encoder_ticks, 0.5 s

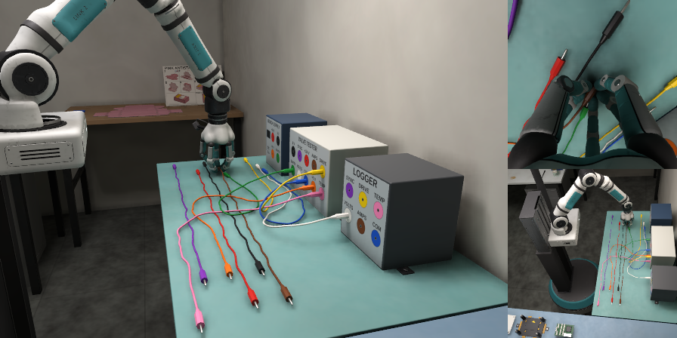R joints -21 39 106 10 32 37, 545 213 21, 1 10 -99, 91 -41 -3, 16, tips 0 -15 145, 17 -5 146, 9 12 145, -9 15 147, -18 -8 147. Torso joints 666. Base. Camera 217 -1003 393, 33 90 -29, 94 -35 -1
1808,2492,3257,2163,2415,2467,16,0,-15,145,17,-5,146,9,12,145,-9,15,147,-18,-8,147,666,0,0,2048

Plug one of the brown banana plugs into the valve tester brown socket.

1819,2459,3272,2159,2434,2461,7,0,5,132,-12,4,125,-8,-11,125,9,-12,124,12,5,124,666,0,0,2048
